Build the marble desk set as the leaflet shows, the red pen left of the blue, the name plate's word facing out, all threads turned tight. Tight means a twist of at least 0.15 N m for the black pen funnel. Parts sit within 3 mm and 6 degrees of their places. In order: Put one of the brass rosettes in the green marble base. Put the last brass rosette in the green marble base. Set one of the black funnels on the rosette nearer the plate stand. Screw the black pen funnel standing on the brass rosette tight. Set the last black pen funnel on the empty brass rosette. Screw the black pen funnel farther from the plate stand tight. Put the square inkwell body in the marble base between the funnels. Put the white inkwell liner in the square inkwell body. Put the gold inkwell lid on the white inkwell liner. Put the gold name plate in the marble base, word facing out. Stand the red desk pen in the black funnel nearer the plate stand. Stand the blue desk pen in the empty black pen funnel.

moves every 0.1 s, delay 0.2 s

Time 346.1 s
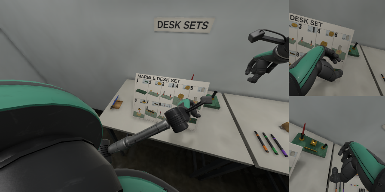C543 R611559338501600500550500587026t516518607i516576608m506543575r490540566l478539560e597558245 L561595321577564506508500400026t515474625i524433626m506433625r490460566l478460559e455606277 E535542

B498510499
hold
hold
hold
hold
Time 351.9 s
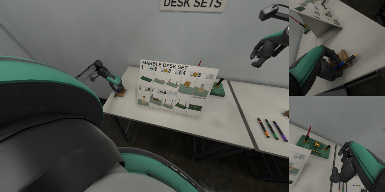C550 R611556340501600500550500587026t516518607i516576608m506543575r490540566l478539560e595555248 L446635376500600500402500521024t515473625i524434626m506434625r490460566l478460559e412575304 E535549

Lt500495500i500506500m500505500
Lt500495500i500506500m500505500
Lt500495500i500507500m500505500
Lt500495500i500507500m500505500
Lt500495500i500507500m500505500
Lt500495500i500507499m500505500
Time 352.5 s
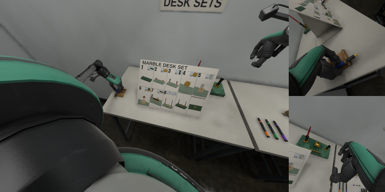C550 R611556340501600500550500587026t516518607i516576608m506543575r490540566l478539560e595555248 L446635376500600500402500521013t515468625i524440626m506439625r490460566l478460559e412575304 E535549

Lt500500499i500502499m500505500
Lt501494498i499504498m500502499
Lt501489496i498505498m500502498r500500497l501500498
Lt501489497
Lr500500497l501500497
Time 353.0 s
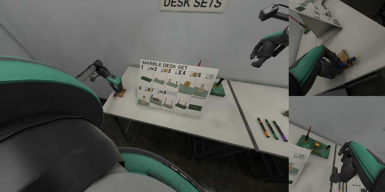C550 R611556340501600500550500587026t516518607i516576608m506543575r490540566l478539560e595555248 L446635376500600500402500521006t515467625i524446626m507445626r490460566l478460559e412575304 E535549

Lt502492498r500500497
Lm499503498l500500498
Lr500500497l500500498
L500498500
L500488500m500503499r500499497l500499498
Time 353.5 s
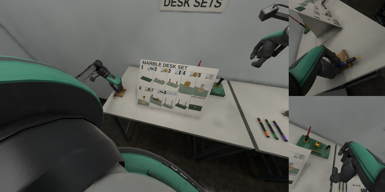C550 R611556340501600500550500587026t516518607i516576608m506543575r490540566l478539560e595555248 L446635376500600500402500521005t514464624i524446626m507443625r490460562l479460556e412575304 E535549

L501476500
L503469498500502500500
L507465497501505498500
L514458496501510496500r500499499l500499499e494488504
L518453495501513496500
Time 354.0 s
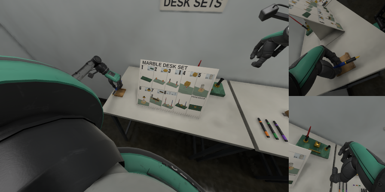C550 R611556340501600500550500587026t516518607i516576608m506543575r490540566l478539560e595555248 L447626376500600500402500522005t514465624i524446626m506444625r490459558l478459553e410572304 E535549

L514448499500510497500
L507444504499506500500
L497443508497500503500e499471517
L490444511496495505500e495461516
L487444508497493504500e491458511
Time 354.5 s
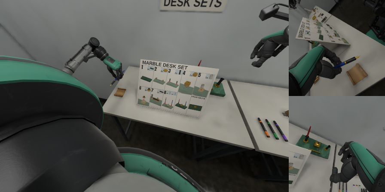C550 R611556340501600500550500587026t516518607i516576608m506543575r490540566l478539560e595555248 L453600375504600501408504538005t514465624i524446626m506444625r490458557l478458552e408564309 E535549

L488444504499492503500e491465504
L490447498501492501500e487465498
L493451494502493499500e485469492
L496463494501494499500e490479493
L497474496501496499500
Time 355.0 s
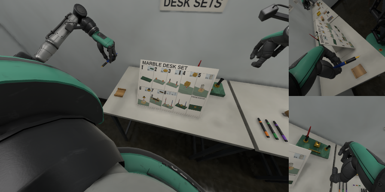C550 R611556340501600500550500587026t516518607i516576608m506543575r490540566l478539560e595555248 L448570378498600498404499527005t514465624i524446626m506444625r490458557l478458552e404544313 E535549

L498487499
hold
L500500500
hold
hold
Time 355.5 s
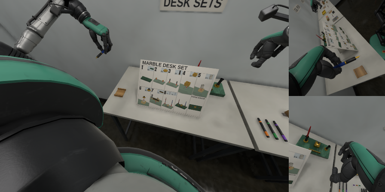C550 R611557340501600500550500587026t516518607i516576608m506543575r490540566l478539560e595555248 L446558377500600500402500521005t514465624i524446626m506444625r490458557l478458552e401538311 E535549

hold
hold
hold
L501500500
hold
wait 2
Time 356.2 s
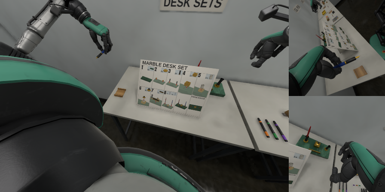C550 R611556340501600500550500587026t516518607i516576608m506543575r490540566l478539560e595555248 L446558376500600500402500521005t514465624i524446626m506444625r490458557l478458552e401538311 E535549

B501497500
B504491500
B507482500
B511473500
B515465499
B518457499
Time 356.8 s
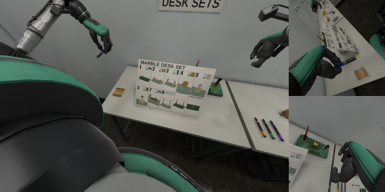C550 R611556340501600499550500587026t516518607i516576608m506543575r490540566l478539560e595555248 L447558376500600500402500521005t514465624i524446626m506444625r490458557l478458552e401538311 E535549

B520451500
L502499499 B522446500
B524442499
B525438499
B526437500
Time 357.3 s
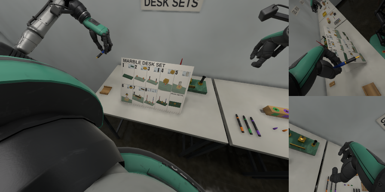C550 R611556340501600500550500587026t516518607i516576608m506543575r490540566l478539560e592555248 L447558376500600500402500521005t514465624i524446626m506444625r490458557l478458552e398538312 E535549

B526437500
B525439499
B523442499
B522447500
B520452500
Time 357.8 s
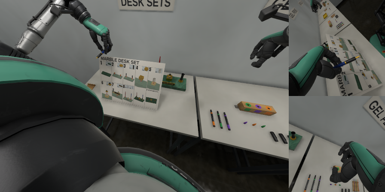C550 R611557340500600500550500587026t516518607i516576608m506543575r490540566l478539560e591555249 L446558376500600500402500521005t514465624i524446626m506444625r490458557l478458552e397539312 E535549

B517458500
B514466499
B511474499
B507483500
B503492501
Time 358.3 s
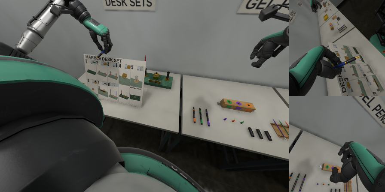C550 R611557340500600500550500587026t516518607i516576608m506543575r490540566l478539560e592555248 L446558376499600500402499521005t514465624i524446626m506444625r490458557l478458552e398538312 E535549

hold
hold
hold
hold
hold
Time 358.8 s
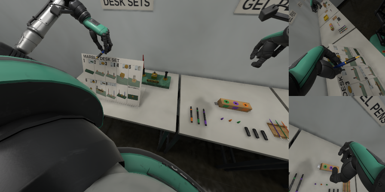C550 R611556340501600500550500587026t516518607i516576608m506543575r490540566l478539560e596555248 L447558376500600500402500521005t514465624i524446626m506444625r490458557l478458552e402538311 E535549

L515495504505500502500
L526491510511500503500
L537487514516500504500
L547486518519500505500
L554484520522499506500
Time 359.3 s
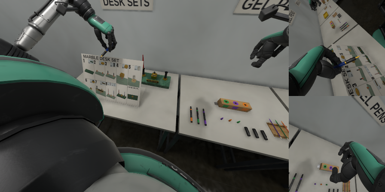C550 R611556340501600500550500587026t516518607i516576608m506543575r490540566l478539560e595555248 L454556380496599510402494521005t515465624i524446626m506444625r490458557l478458552e402536312 E535549

L557485520523499506500
L558491519525499504500
L558499518526498503500
L557510516527497502500t500492498i500504499r500499500
L555521515527496500500
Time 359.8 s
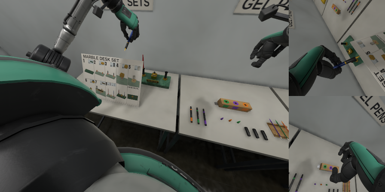C550 R611557340501600500550500587026t516518607i516576608m506543575r490540566l478539560e595555248 L483549391486586550403478512005t515464624i524446626m506444625r490458557l478458552e417545324 E535549

L552532512527496498500
L549539509527497496500
L547543508526497495500
L545546507525496495500
L545547507525496495500
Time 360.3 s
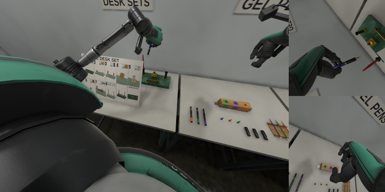C550 R611557340501600500550500587026t516518607i516576608m506543575r490540566l478539560e595555248 L511562400482553583403478493005t514464624i525446626m506443625r490458558l478458552e426556325 E535549

L545547507525497495500
L543545506524497495500t502492498
L539543505522497496500
L530535504518498497500
L520525502512499498500
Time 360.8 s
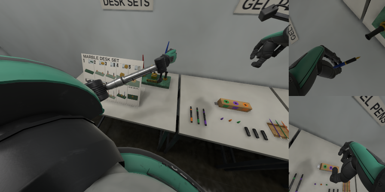C550 R611557340501600500550500587026t516518607i516576608m506543575r490540566l478539560e595555248 L535583405478514597402494479005t514464624i525446626m506443625r490458558l478458552e444578319 E535549

L509515501506499499500
L502507500
hold
hold
hold
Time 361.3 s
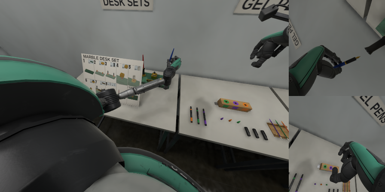C550 R611556340501600500550500587026t516518607i516576608m506543575r490540566l478539560e595555248 L543591406476500597403500476005t514464625i525446626m506443625r490458558l478458552e457586313 E535549

Li498505498
L498500500
L497500501
hold
hold
hold
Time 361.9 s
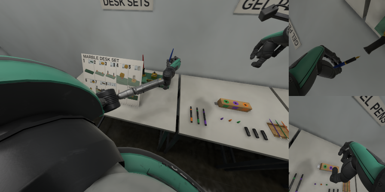C550 R611557340501600500550500587026t516518607i516576608m506543575r490540566l478539560e595555248 L543592406476500597403500476005t514464625i524446626m506443625r490458558l478458552e457586313 E535549

L498502497502500495500
L497504495503500490500
L497508495503500491500
L497510496502500495500
L498511498
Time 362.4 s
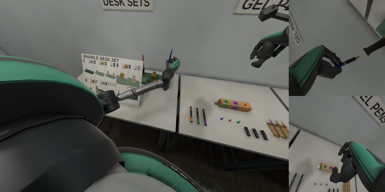C550 R611557340501600500550500587026t516518607i516576608m506543575r490540566l478539560e595555248 L542593405476500597403508476005t514464625i524446626m506443625r490458558l478458552e456587311 E535549

L500510499
L500510500
L500509500
L500508500
L500507500
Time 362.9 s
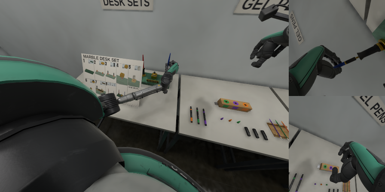C550 R611556340501600500550500587026t516518607i516576608m506543575r490540566l478539560e595555248 L541598405476499597404512476005t514464625i524446626m506443625r490458558l478458552e457589309 E535549

L500505499
L500505500
L500505500
L500505500
L500506500
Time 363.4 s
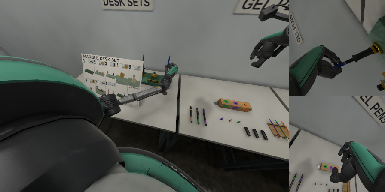C550 R611556340501600500550500587026t516518607i516576608m506543575r490540566l478539560e595555248 L541602405476499597404512476005t514464625i524446626m506443625r490458558l478458552e458589309 E535549

L500507500
L500507500
L500507499
L499506499
L499504500
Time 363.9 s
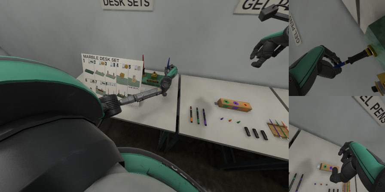C550 R611557340501600500550500587026t516518607i516576608m506543575r490540566l478539560e595555248 L541606405476499597404512476005t514464625i524446626m506444625r490458558l478458552e459590308 E535549

L500503500
hold
hold
hold
Lt501496499i500503499m500501499
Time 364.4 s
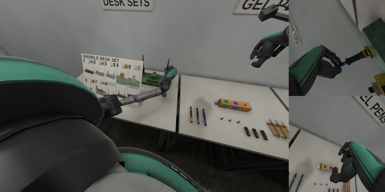C550 R611557340501600500550500587026t516518607i516576608m506543575r490540566l478539560e595555248 L541608405476499597404512476005t514464625i524446626m506444625r490458558l478458552e459590308 E535549

Lt499500500i500501500m500501500
Lt500501500i500499500m500499500
Lt500502500i499498500m500498500
Lt501502500i499498500m500497500
Lt501503500i500497500m500497500
Lt501507500i500490499m500492500r500501502l500500502
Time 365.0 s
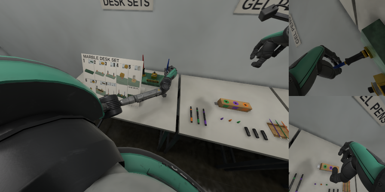C550 R611557340501600500550500587026t516518607i516576608m506543575r490540566l478539560e595555248 L541608405476499597404512476009t514466625i524444626m506442625r490458558l478458552e459590308 E535549

Li500489499r500502504l501502505
Li500492499r500501503
Li500497500m500498500l500500503
Lr500500502l500500502
hold
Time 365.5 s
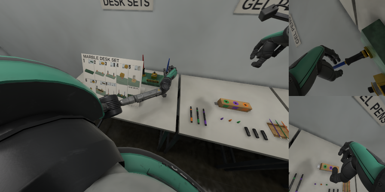C550 R611556340501600500550500587026t516518607i516576608m506543575r490540566l478539560e595555248 L541608405476499597404512476025t515473625i524433625m506433625r490459561l479460557e459590308 E535549

L501499495r500500502
L503498488r500500502l500501501
L504497481r500500502
L505496476r500500502
L506496476l501500501
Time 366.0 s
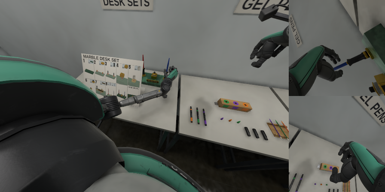C550 R611557340501600500550500587026t516518607i516576608m506543575r490540566l478539560e595555248 L542607401476499597404512476026t515474625i524433625m506433625r490459564l478461559e459590307 E535549

L505497480r500501501
L503498486
L501499494
L501499499
hold
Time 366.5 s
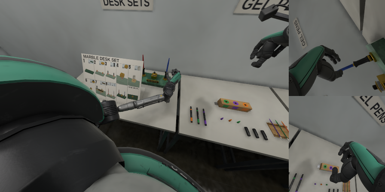C550 R611556340501600500550500587026t516518607i516576608m506543575r490540566l478539560e595555248 L544606391476499597404512476026t515474625i524433625m506433625r490460566l479461560e456594303 E535549

hold
hold
L500492487e494501499
L501484473e490503495
L502478463
L502475459
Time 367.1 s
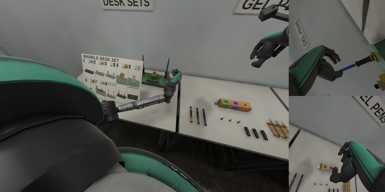C550 R611557340501600500550500587026t516518607i516576608m506543575r490540566l478539560e595555248 L544603387476499597404512476026t515474625i524433625m506433625r490460566l479461560e456594303 E535549

L502479465
L502486476
L501493488
hold
L500499500
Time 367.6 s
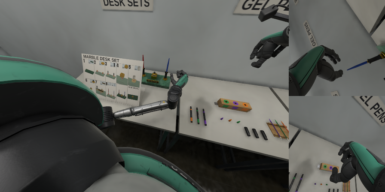C550 R611557340501600500550500587026t516518607i516576608m506543575r490540566l478539560e595555248 L546594370476499597404512477026t515474625i524433625m506433625r490460566l479461560e452597298 E535549

hold
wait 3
L501499500
hold
hold
hold
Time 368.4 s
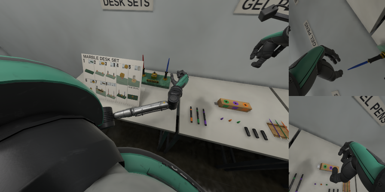C550 R611557340501600500550500587026t516518607i516576608m506543575r490540566l478539560e595555248 L546593370476499597404512476026t515474625i524433625m506433625r490460566l479461560e452597297 E535549

hold
hold
hold
hold
hold
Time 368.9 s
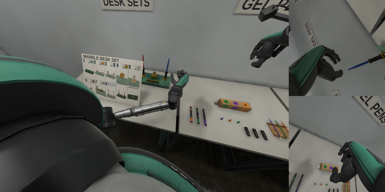C550 R611557340501600500550500587026t516518607i516576608m506543575r490540566l478539560e595555248 L546593370476499597404512476026t515474625i524433625m506433625r490460566l479461560e452597297 E535549

hold
hold
hold
hold
hold
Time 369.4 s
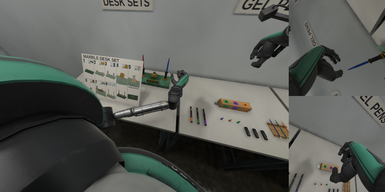C550 R611557340501600500550500587026t516518607i516576608m506543575r490540566l478539560e595555248 L546593370476499597404512476026t515474625i524433625m506433625r490460566l479461560e452597297 E535549

done
